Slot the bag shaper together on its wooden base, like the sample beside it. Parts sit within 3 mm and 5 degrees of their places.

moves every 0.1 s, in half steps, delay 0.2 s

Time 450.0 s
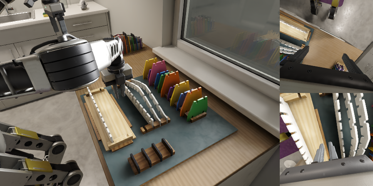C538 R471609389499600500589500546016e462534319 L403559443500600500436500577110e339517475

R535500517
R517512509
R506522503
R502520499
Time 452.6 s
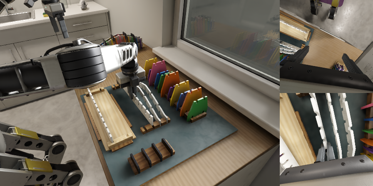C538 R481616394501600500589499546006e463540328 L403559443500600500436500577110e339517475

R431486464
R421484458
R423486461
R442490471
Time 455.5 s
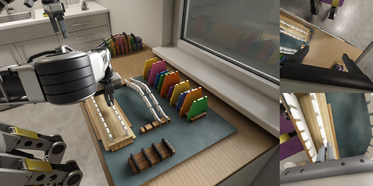C538 R458616382500600503589499546006e461537313 L402559443500600500436500577110e339517475

R500508500
hold
hold
R500506500500500500510
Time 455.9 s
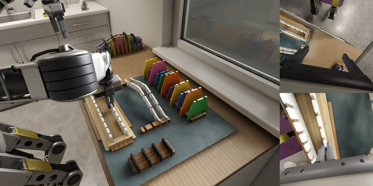C538 R458618383500600502589499546006e462537315 L402559443500600500436500577110e339517475

hold
hold
hold
R500486500
R500462500
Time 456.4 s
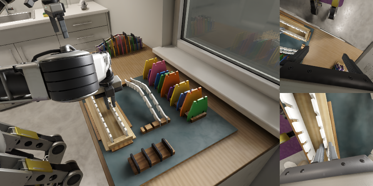C538 R458619383500600501589499546016e462537315 L403559443500600500436500577110e339517475

R505442504502504499500
R511434512504510500500
R527444526506522499500
R543464542510534497500
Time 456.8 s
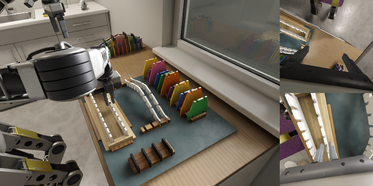C538 R458612383500600502589499545016e461535313 L403559443500600500436500577110e339517475

R553480553514542497500e502490527
R560484556516546496500e502490531
R561482558516548496500
R562480559515548494500
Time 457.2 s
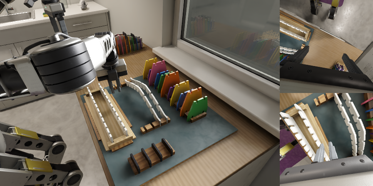C538 R466603391503600509597495523016e461532316 L403559443500600500436500577110e339517475

R562482559515548494500
R561482558518548495500
R562480557518548495500
R562480557515548494500
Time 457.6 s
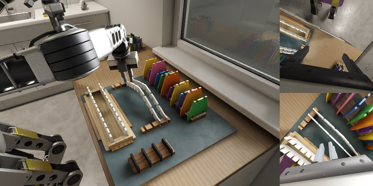C538 R480599404512598517599491486016e461531325 L403559443500600500436500577110e339517475

R562482557515548494500e493494557
R561482555517548493500
R561480555517548493500
R561480555516548496500
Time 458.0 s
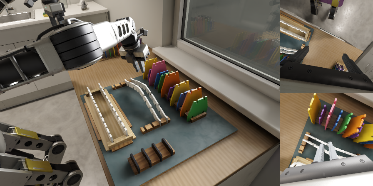C538 R493595416522595522587491451016e461531335 L403559443500600500436500577110e339517475

R561480555516546496500
R559482551515544494500
R550486543513538495500
R535490529509526495500
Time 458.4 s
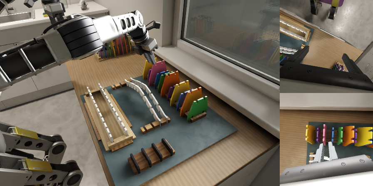C538 R506591428534591523564496423016e458533350 L403559443500600500436500577110e339517475

R520500514505514497500
R507518505502506499500
R501522502
hold
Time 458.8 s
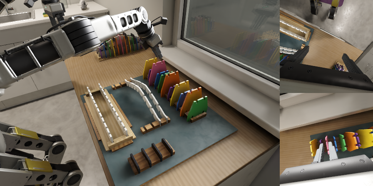C538 R514589435541588522546500411016e453536361 L403559443500600500436500577110e339517475

R500504500
hold
hold
hold
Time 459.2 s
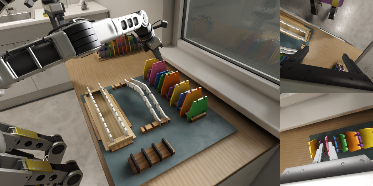C538 R514592435541588522545500411016e453538362 L403559443500600500436500577110e339517475

R500506500
R500516500499500498500
R502532499
R500540500
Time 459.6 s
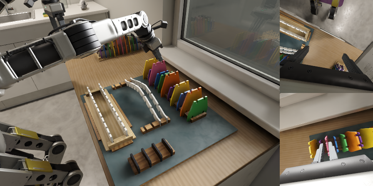C538 R514593435542588522546500411016e453538362 L403559443500600500436500577110e339517475

R500534500
R500522500
hold
R500502500
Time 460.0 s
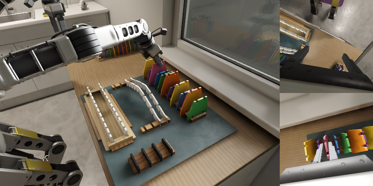C538 R514600435542588521546500411016e454542362 L403559443500600500436500577110e339517475

R498500501500500500484
hold
R500500500
hold
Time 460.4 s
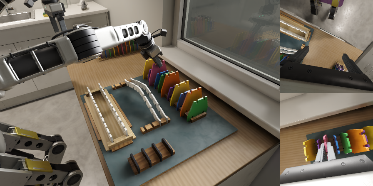C538 R514601435542588521545500411005e454542362 L403559443500600500436500577110e339517475

R500496500
R500476500
R499448498
R490418490
R476402479
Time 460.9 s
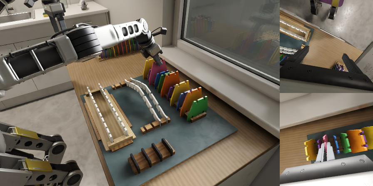C538 R514598435542588521546500411006e454541362 L403559443500600500436500577110e339517475

R458408462
R439428445e509426414
R428456435e506438406
R425478433e504456410
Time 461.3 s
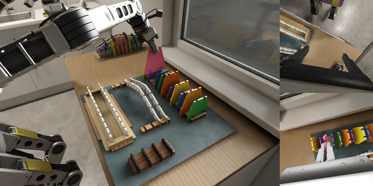C538 R507579429542588521546500411006e455529353 L403559443500600500436500577110e339517475

R424498431e501470417
R424508431e498478420
R424514431e497486426
R424514431e495490431
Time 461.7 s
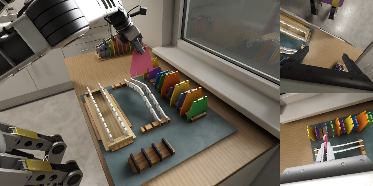C538 R491575414543588522546500411006e456518334 L403560443500600500436500577110e339517475

R424514431e493496435
R425512433e492498438
R425514433e491502440
R425514433e491504443
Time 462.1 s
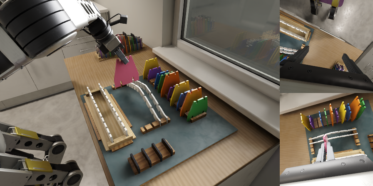C538 R475577400543588522546500411006e455516319 L403559443500600500436500577110e339517475

R426514434e488508447
R430514439e489510453
R448516454e495510466
R467520470e499508482
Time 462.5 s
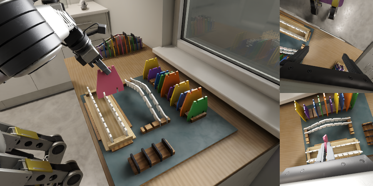C538 R459579385543588522546500411006e453517306 L403560443500600500436500577110e339517475

R485528486
R495532496
R500520500e509516504
R500506500
